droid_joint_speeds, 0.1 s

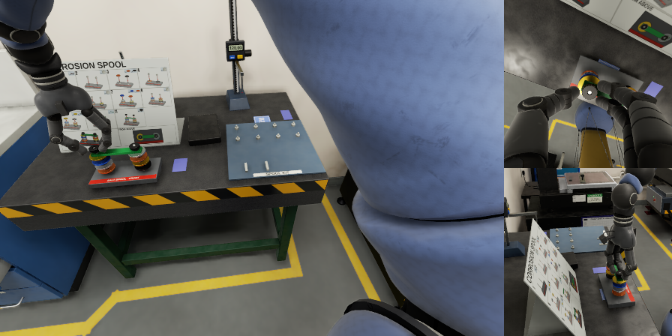R joints 138 -15 -147 87 -18 49 -73, 780 199 129, 0 0 -100, 7 -100 0, 29, tips 0 -26 177, 15 25 178, -15 25 178. Torso joints 510. Base. Camera 132 -32 530, 67 -27 -69, -38 -93 0

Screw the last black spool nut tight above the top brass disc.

[0.03, 0.00, -0.02, 0.03, 0.07, -0.02, -1.66, 0.82, 0.000, 0.013, 0.000, 0.000, -0.019, 0.000, 0.000, -0.017, 0.000, -0.007, 0.000, 0.000, 0.00]
